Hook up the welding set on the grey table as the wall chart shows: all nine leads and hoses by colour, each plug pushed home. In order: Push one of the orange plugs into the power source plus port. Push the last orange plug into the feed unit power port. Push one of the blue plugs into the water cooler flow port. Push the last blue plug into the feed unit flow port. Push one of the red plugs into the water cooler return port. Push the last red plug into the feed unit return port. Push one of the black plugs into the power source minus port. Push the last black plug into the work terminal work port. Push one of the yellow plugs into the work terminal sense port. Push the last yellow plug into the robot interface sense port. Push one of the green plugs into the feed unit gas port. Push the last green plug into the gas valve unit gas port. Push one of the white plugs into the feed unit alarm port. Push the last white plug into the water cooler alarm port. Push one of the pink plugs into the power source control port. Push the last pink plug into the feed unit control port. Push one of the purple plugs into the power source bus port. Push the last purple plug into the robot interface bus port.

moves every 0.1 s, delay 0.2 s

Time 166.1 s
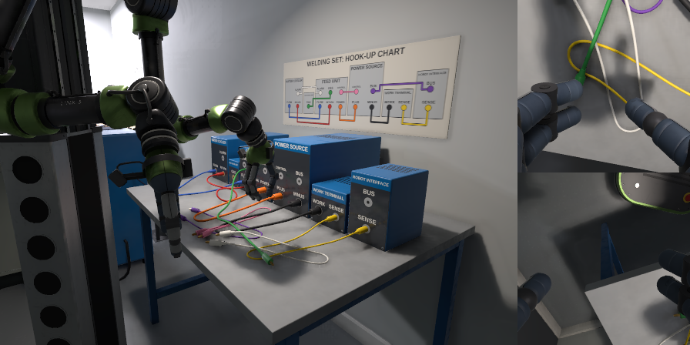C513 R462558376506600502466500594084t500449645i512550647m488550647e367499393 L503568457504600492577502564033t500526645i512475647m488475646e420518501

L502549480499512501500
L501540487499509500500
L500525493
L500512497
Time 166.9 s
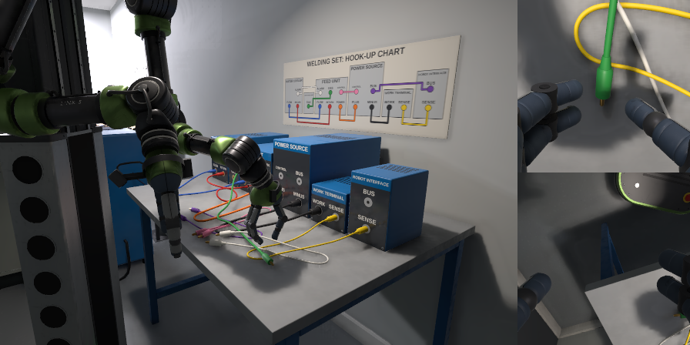C513 R462558376506600503466500594084t500449645i512550647m488550647e367499393 L505590444501600491588504547033t500526645i512475647m488475646e425518497

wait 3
L500510499i500501500
L500521498499499500500t500493499i500506499m500505499
L500528498t500497500i500503500m500503500
L499529499t500494499i500505499m500505499
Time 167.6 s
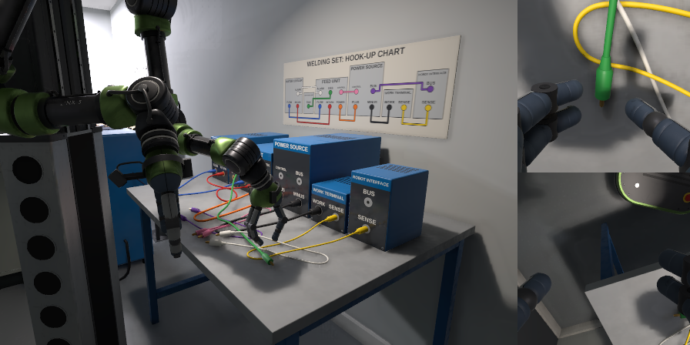C513 R462558376506600503466500594084t500449645i512550647m488550647e367499393 L505593444501600491588504547031t500525645i512477647m488476646e426518496

L499526500t500486495i500512496m500512497
L499522500500500499500t500498500i500502500m500502500
L499513500t500505502i500496501m500497501
hold
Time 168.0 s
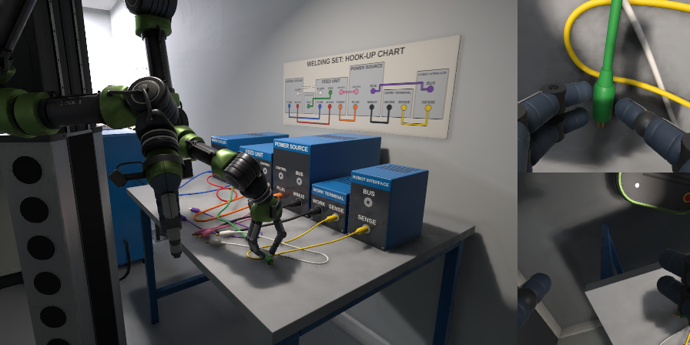C513 R462558376506600503466500594084t500449645i512550647m488550647e367499393 L505602443501600490588504547012t500514642i512485644m488485645e428517495

Li500496501m500497501
hold
hold
Lt500496500i500504500m500504500
hold
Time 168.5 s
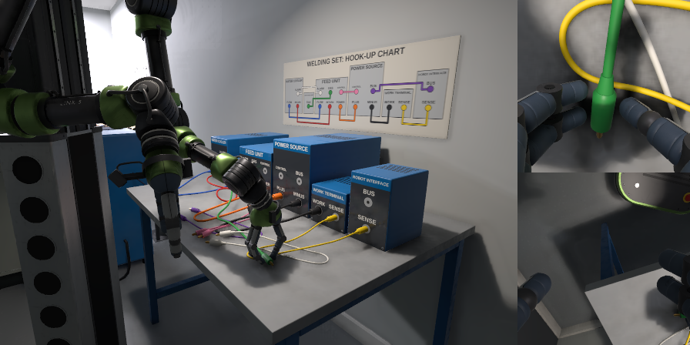C513 R462558376506600503466500594084t500449645i512550647m488550647e367499393 L505604443501600490588504547025t500522645i512479646m488479646e428517494

Lt500495500i500505500m500505500
Lt500495500i500505500m500504500
Lt500496500i500505500m500504500
Lt500501500i500502500m500500501
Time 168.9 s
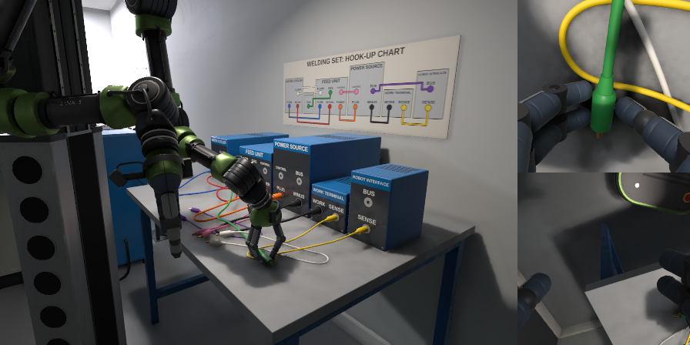C513 R462558376506600503466500594084t500449645i512550647m488550647e367499393 L505604443501600490588503547016t500517645i512484647m488484647e428517494

Lt500491496i500507497m500507497
Lt500481491i500514494m500515494
Lt500473486i500520491m500521491
Lt500475487m500520491
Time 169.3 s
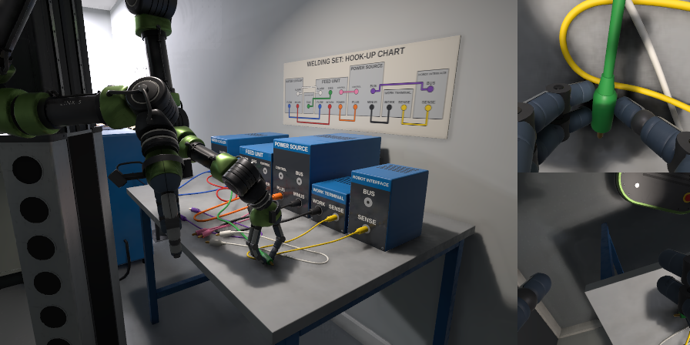C513 R462558376506600503466500594084t500449645i512550647m488550647e367499393 L505604443501600490588504547012t500515645i512486646m488485646e428517494

Li500520491
hold
hold
L495484498500497500500
L489467496500494500500
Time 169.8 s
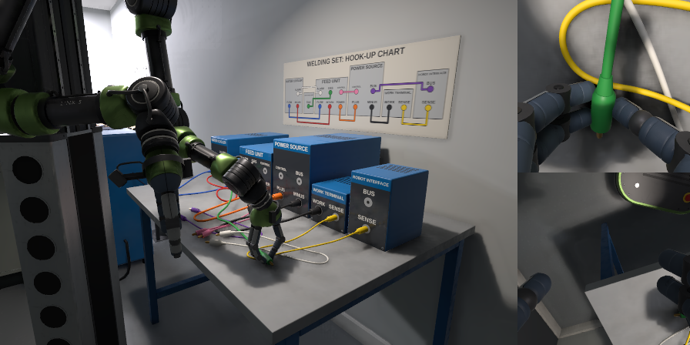C513 R462558376506600503466500594084t500449645i512550647m488550647e367499393 L505604443501600490588504547011t500514644i512485646m488485646e428517494

L483450497500489500500
L478440501500486500500
L475435509500483500500
L474434519500482500500
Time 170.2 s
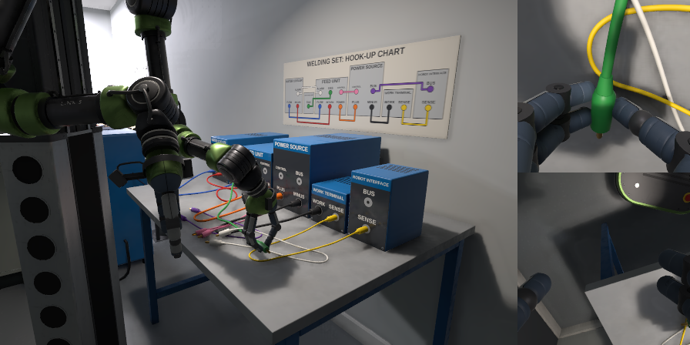C513 R462558376506600503466500594084t500449645i512550647m488550647e367499393 L500589442503599490582503557011t500514644i512485646m488485646e424518498

L475438531500482500500
L478445543500482500500
L483456556500481500500
L489467565500481500500
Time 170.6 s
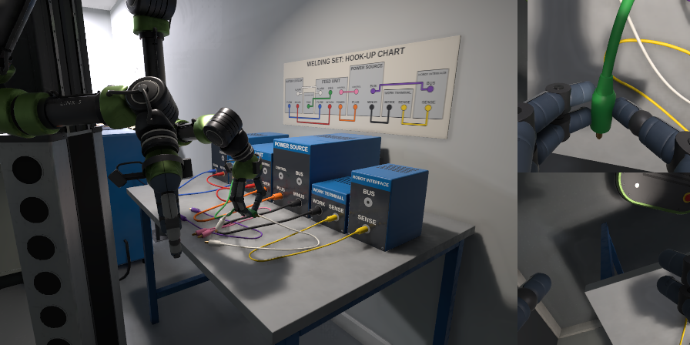C513 R462558376506600503466499594084t500449645i512550647m488550647e367499393 L492567451506599490569503573011t500514644i512485646m488485646e416518505

L495479571501481500500
L500487574501481500500
L502492575501481500500
L503493576501482500500
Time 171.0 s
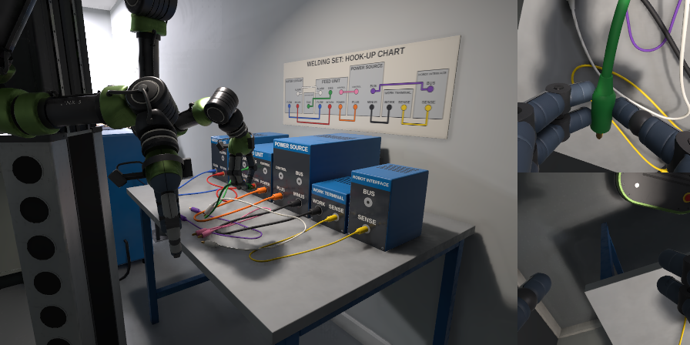C513 R462558376506600503466500594084t500449645i512550647m488550647e367499393 L489558475509599491550503586011t500514644i512485646m488485646e405517512

L503494576501482499500
L503494576502482499500
L502495576502481499500
L501495576502482499500
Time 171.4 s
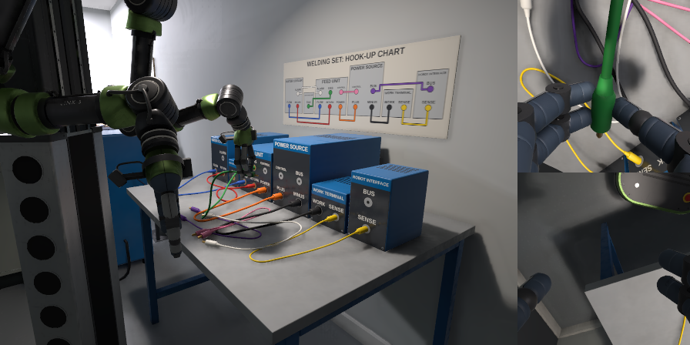C513 R462558376506600503466500594084t500449645i512550647m488550647e367499393 L491556501511599493531503595011t500514644i512485646m488485646e397515507

L496496576502482500500
L490497576502482500500
L481499574502483500500
L474501572502483499500
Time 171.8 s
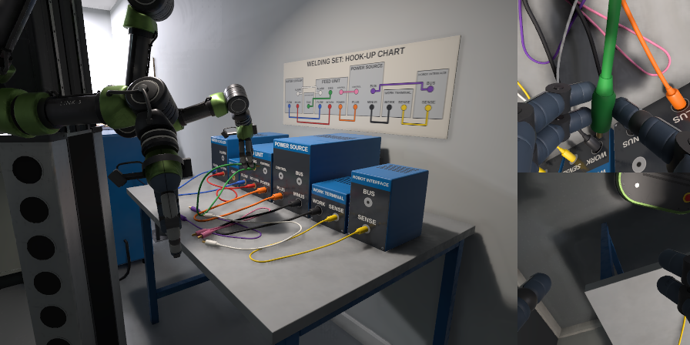C513 R462558376506600503466500594084t500449645i512550647m488550647e367499393 L490554527512599496510503599011t500514644i512485646m488485646e398516499

L468502570502483499500
L465503568501484500500
L462503567502484500500
L461503567502485500500
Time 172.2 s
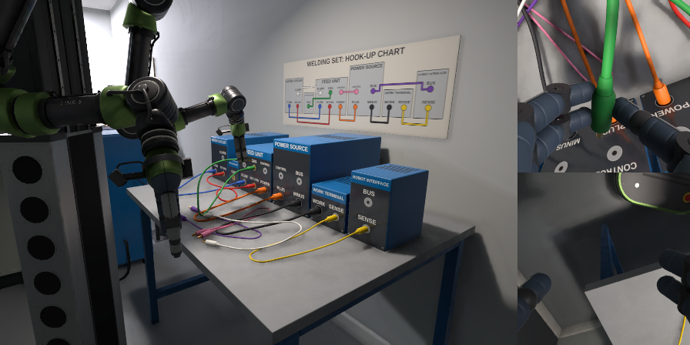C513 R462558376506600503466500594084t500449645i512550647m488550647e367499393 L480555551513599499490502599011t500514644i512485646m488485646e401516492

L459503566502485500500
L458503565501486500500
L458505565501486501500
L459509565502487501500
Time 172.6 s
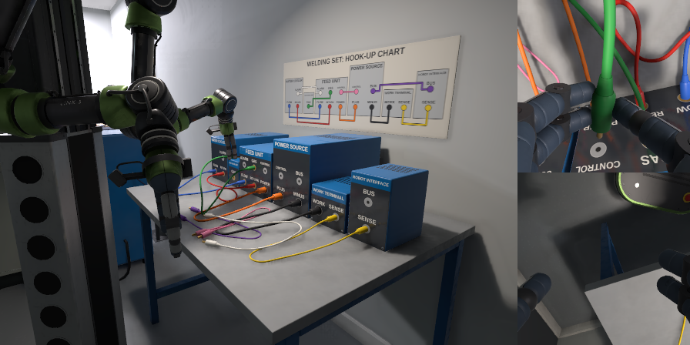C513 R462558376506600503466500594084t500449645i512550647m488550647e367499393 L466556574514599502473502596011t500514644i512485646m488485646e410517491

L462517564502487501500
L466524563502488501500
L471533561501488501500
L476541559501489500500
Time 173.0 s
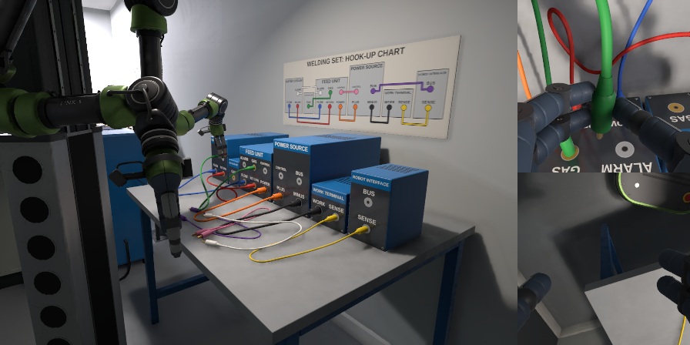C513 R462558376506600503466500594084t500449645i512550647m488550647e367499393 L453561596513599505458501591011t500514644i512485646m488485646e418518500

L483549554501490500500
L492553548502491500500
L504553538502492501500
L514549529501493501500
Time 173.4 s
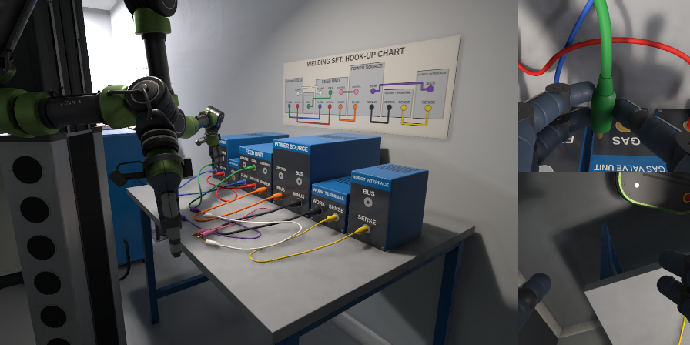C513 R462558376506600503466500594084t500449645i512550647m488550647e367499393 L447577615513599507447501585011t500514644i512485646m488485646e423517514

L519540520
L519530515
L513517508
L506507504
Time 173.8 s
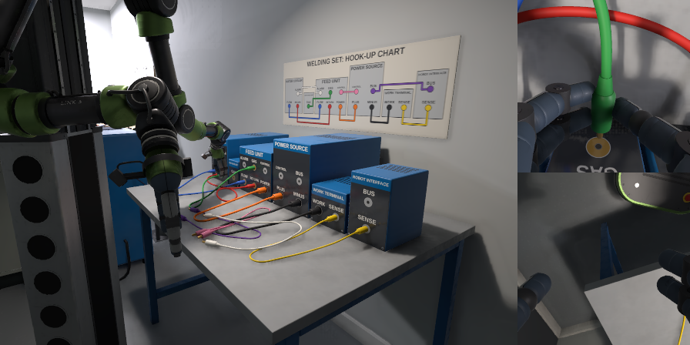C513 R462558376506600502466500594084t500449645i512550647m488550647e367499393 L452592624512599508442501582011t500514644i512485646m488485646e428515527

hold
hold
hold
hold
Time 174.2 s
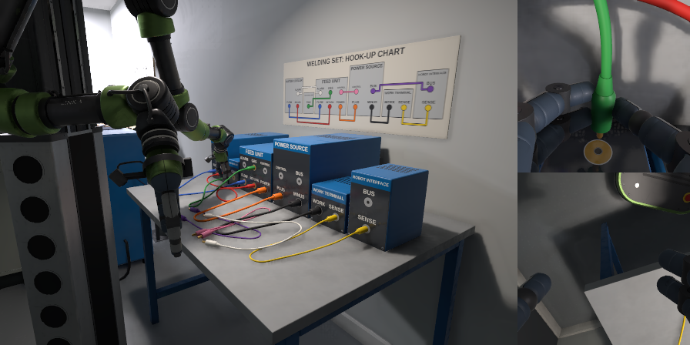C513 R462558376506600502466500594084t500449645i512550647m488550647e367499393 L454594625512599508442500582011t500514644i512485646m488485646e429514529

hold
hold
hold
L499499498
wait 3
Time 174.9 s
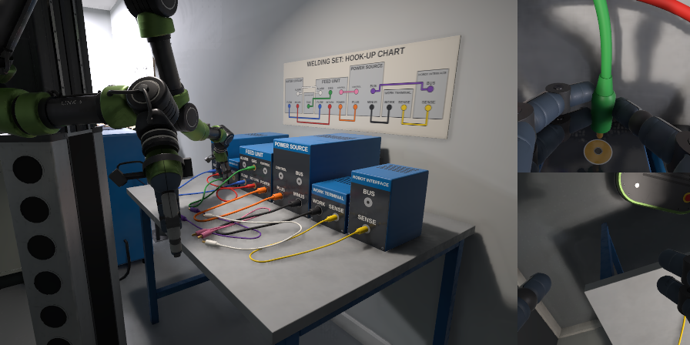C513 R462558376506600502466500594084t500449645i512550647m488550647e367499393 L454594625512599508442500582011t500514644i512485646m488485646e429514528

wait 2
L503499502501501499500
L506499504502501498500
L509498506502502498500
L509498507502501498500
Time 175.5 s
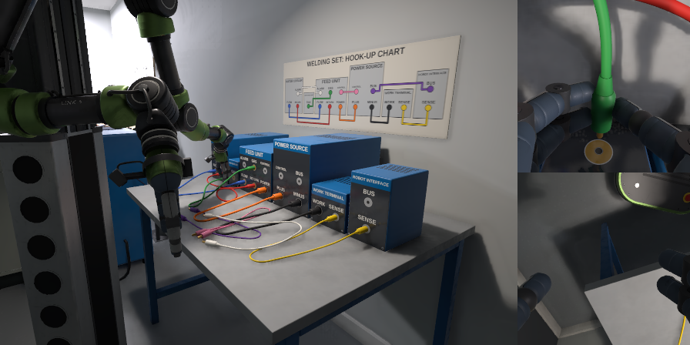C513 R462558376506600502466500594084t500449645i512550647m488550647e367499393 L455594626513599509443500582011t500514644i512485646m488485646e429514529

L510498507
L510498507
L510499506
L510498507
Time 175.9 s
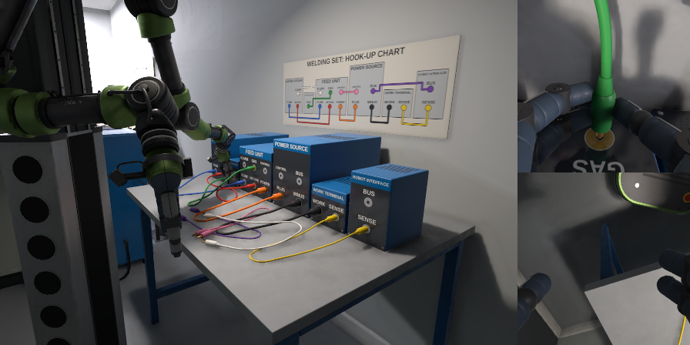C513 R462558376506600502466500594084t500449645i512550647m488550647e367499393 L458593628514598510443500582011t500514644i512485646m488485646e430513531

L511497507
L511497507
L510496507
L510496507
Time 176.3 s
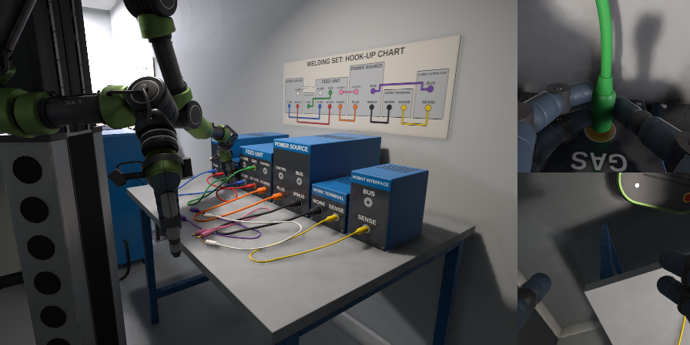C513 R462558376506600503466500594084t500449645i512550647m488550647e367499393 L460594630514599510443500582011t500514644i512485646m488485646e432512534

L509497507
L508498506
hold
L506497504
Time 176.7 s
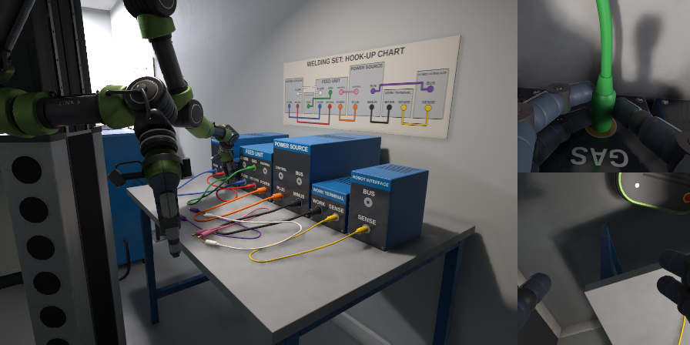C513 R462558376506600503466500594084t500449645i512550647m488550647e367499393 L461594630513599509443500582011t500514644i512485646m488485646e433511535

L503497502
L499497499
L498498498
L497498497
